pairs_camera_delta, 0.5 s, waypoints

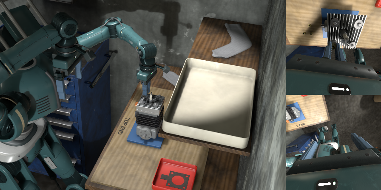R -230 -33 1229, -3 80 60, -29 56 -77, 110. L 15 -16 1734, -3 80 59, -44 52 -73, 13. Base. Camera 1240, 3 -80 -60

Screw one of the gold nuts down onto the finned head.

R: position x=+0 y=+0 z=+0 | L: position x=+0 y=+0 z=+0 rotation rx=+1.0 ry=-33.7 rz=-25.0 grip=+15 | base forward=+0 left=+0 turn_left=+0.0
